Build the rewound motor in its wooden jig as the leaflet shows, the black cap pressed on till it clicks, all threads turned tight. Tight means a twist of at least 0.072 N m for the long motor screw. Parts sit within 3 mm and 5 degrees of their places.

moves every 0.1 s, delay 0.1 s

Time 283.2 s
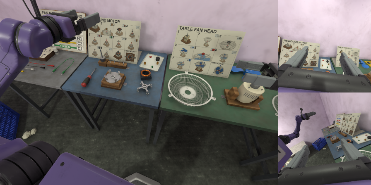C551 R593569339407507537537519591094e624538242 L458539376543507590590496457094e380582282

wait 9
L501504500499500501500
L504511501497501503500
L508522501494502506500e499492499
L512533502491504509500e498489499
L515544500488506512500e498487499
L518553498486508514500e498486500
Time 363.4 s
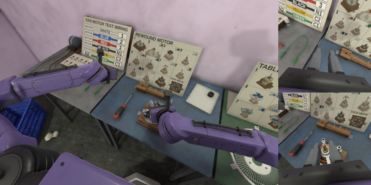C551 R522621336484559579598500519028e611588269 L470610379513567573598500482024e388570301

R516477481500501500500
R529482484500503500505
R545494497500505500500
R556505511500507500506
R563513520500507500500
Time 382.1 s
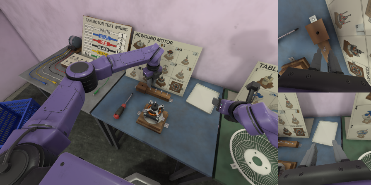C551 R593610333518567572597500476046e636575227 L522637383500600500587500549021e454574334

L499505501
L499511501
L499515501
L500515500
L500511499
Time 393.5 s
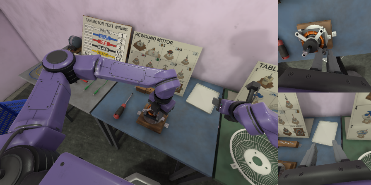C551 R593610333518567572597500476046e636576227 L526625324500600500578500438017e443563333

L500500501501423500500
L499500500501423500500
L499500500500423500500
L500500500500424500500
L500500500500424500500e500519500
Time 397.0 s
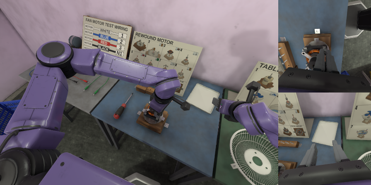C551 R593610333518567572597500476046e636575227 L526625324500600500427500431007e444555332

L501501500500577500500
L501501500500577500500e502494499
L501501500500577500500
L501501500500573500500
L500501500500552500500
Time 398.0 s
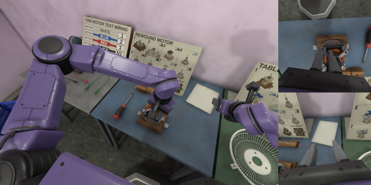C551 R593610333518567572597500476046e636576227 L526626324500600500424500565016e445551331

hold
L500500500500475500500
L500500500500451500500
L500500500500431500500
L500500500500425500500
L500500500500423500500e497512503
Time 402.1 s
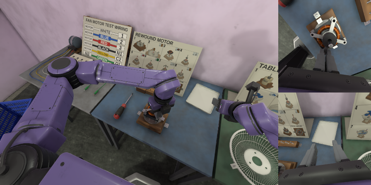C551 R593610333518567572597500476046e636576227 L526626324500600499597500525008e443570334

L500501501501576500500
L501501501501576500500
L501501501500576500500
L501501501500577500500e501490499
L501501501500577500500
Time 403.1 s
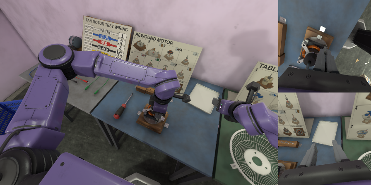C551 R593610333518567572597500476046e636576227 L526626324500600500463500407008e444558333

L501501500500576500500
L501501500500576500500
L501501500500577500500
L501501500500577500500e502493498
L501501500500577500500
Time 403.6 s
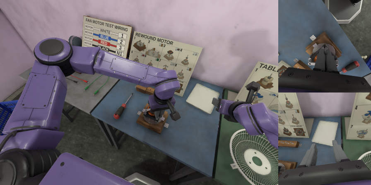C551 R593610333518567572597500476046e636576227 L526626324500600500400500491008e444553332

L500501500500573500500
L500501500500552500500
L500501500500528500510
L500501500500510500509
L500501500500502500500
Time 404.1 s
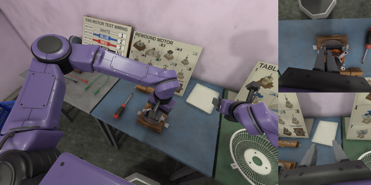C551 R593610333518567572597500476046e636576227 L526626324500600500423500564018e445550331

hold
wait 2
L500500500500475500500
L500500500500451500500
L500500500500431500500e498510503
L500500500500425500500
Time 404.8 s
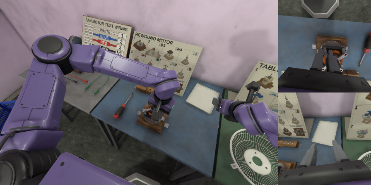C551 R593610333518567572597500476046e635576227 L526626324500600500412500547017e445550331

L500499500500424500500
L500500500500423500500
L500499500500423500500
L500500500500423500500
L500500500500424500500
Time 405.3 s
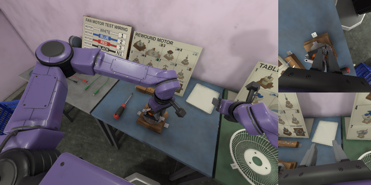C551 R593610333518567572597500476046e636576227 L526626324500600500417500444017e444555332

L500500500500424500500e499512502
L500500500500424500500
L500500500500423500500
L500500500500423500500e499514502
L500500500500423500500
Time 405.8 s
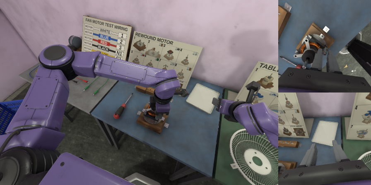C551 R593610333518567572597500476046e635576227 L526626324500600500512500401017e443559333

L500500499500424500500
L500500500501424501500
L500500500500424501500e501515501
Re500499500 L500500500500423501500
L500500500500423500500e500518501
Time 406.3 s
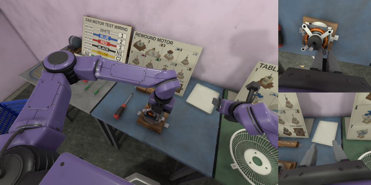C551 R593610333518567572597500476046e636576227 L526626324500600500594500466017e443564333

L499499500500423500500
L499500500500424500500
L500500500500424500500
L500500500500424500500
L500500499500423501500
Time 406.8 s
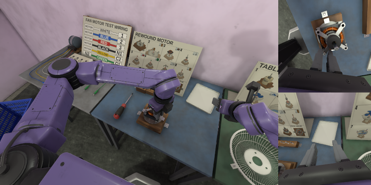C551 R593610333518567572597500476046e636576227 L526625324500600500573500569017e443571334

L500500499500423501500e502521499
L500500500500427500483
L500500500500448500500
L500500500500472500500
hold
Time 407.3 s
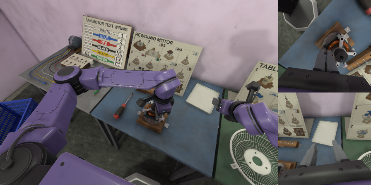C551 R593610333518567572597500476046e635576227 L526625324500600500478500597008e443579333

L500500500500502500500
L500500500500524500500
L500500500500548500500
L500500500500567500500
L500500500500574500500
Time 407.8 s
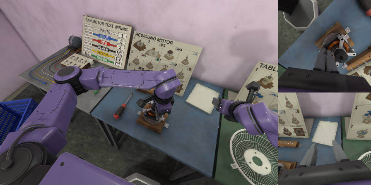C551 R593610333518567572597500476046e636576227 L526625324500600500491500600007e443578333

L500500500500576500500
L500500501500577500500
L500500501500577500500
L500500501500577500500
L500500501501576499500
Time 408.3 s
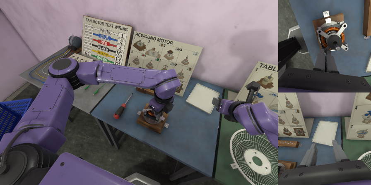C551 R593610333518567572597500476046e636576227 L526625324500600499584501555007e443570334

L500500501500576499500
L500500501500576499500e500488499
L501500501500577500500
L501500501501577499500
L501500501500577499500
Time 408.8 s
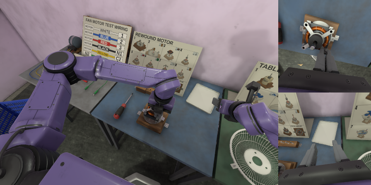C551 R593610333518567572597500476046e636576227 L526626324500600499587500450007e443564334

L501500501500576499500
L501500501500576500500
L501500501500576500500
L501500500500577500500
L501500500500577499500e501491498
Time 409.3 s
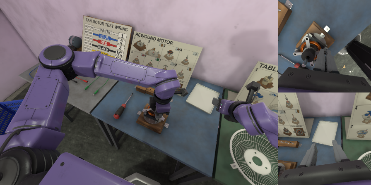C551 R593610333518567572597500476046e636576227 L526626324500600500495500400007e444558333

L501500500500577499500
L501500500500577499500
L501500500500577500500
L501500500500577500500
L501500500500576500500
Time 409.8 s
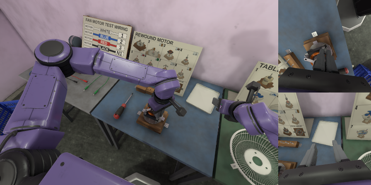C551 R593610333518567572597500476046e636576227 L526625324500600500409500459007e444553332

L501500499500576500500
L501500499500572500500
L500500499500552500500
L500500500500529500510
L500500500500510500509
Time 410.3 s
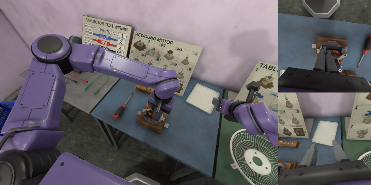C551 R593610333518567572597500476046e636576227 L526625324500600500418500558007e445549330

L500500500
hold
hold
hold
L500500500500478500500e499506502
L500500500500456500500
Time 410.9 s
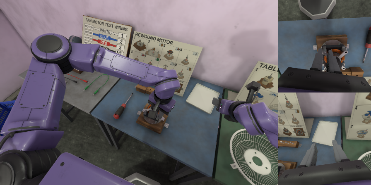C551 R593610333518567572597500476046e636576227 L526625324500600500424500565016e445549331

L500500500500437500500
L500500500500432500500
L500500500500430500500
L500500499500430500500
L500500500500430500500
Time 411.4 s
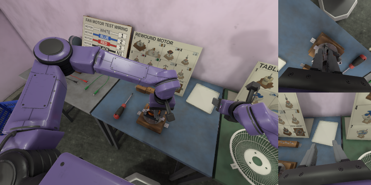C551 R593610333518567572597500476046e636576227 L526626324500600500400500492016e444552331

L500500500500431500500e499510502
L499500500500431500500
L499500500500431500500
L500500500500430500500
L500500500500430500500
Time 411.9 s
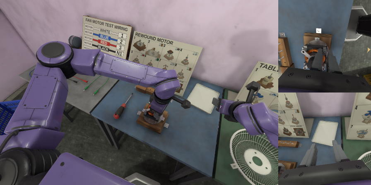C551 R593610333518567572597500476046e636576227 L526625324500600500453500412016e444556332

L500500500500430500500e500512502
L500500500500430500500
L500500499500430500500
L500500500500431500500
L500500500500431500500e498515502
